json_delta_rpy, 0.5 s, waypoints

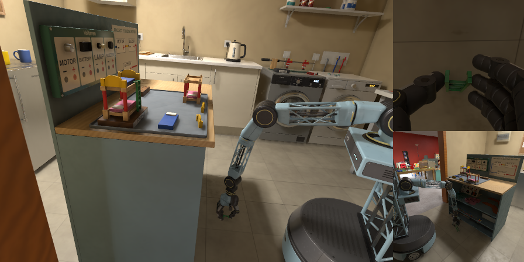R 664 11 96, 1 -1 -100, 94 33 1, 35, tips 0 -31 176, 30 27 178, 0 28 178, -30 26 178. Base. Camera 438 1088 1139, 38 -83 -40, -89 -44 8

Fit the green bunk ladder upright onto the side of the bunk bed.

{"arm": {"position": {"x": 11.9, "y": -40.5, "z": 72.5}, "rotation": {"roll": 0.0, "pitch": 0.3, "yaw": 0.0}, "grip": 0.14, "thumb": {"thumb_x": 0.0, "thumb_y": 1.6, "thumb_z": -0.5}, "index": {"index_x": 0.0, "index_y": 0.4, "index_z": 0.0}, "middle": {"middle_x": 0.0, "middle_y": -2.6, "middle_z": -0.7}, "ring": {"ring_x": 0.0, "ring_y": -0.2, "ring_z": 0.0}}, "base": {"forward": -0.2, "left": 0.0, "turn_left": 0.0}}
